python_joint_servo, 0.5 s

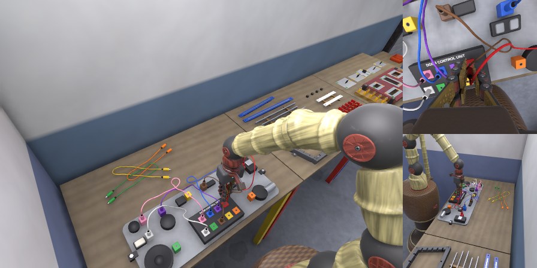R joints -11 -4 33 113 0 40 10, 436 83 926, -3 -1 -100, 2 -100 1, 12. Torso joints 176. Base. Camera 31 411 1755, 64 -31 -70, -38 -92 6
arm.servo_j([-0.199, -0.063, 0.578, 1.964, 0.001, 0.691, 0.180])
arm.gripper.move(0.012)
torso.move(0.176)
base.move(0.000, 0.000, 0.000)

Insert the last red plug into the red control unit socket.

arm.servo_j([-0.196, -0.014, 0.602, 1.943, 0.005, 0.664, 0.175])
arm.gripper.move(0.007)
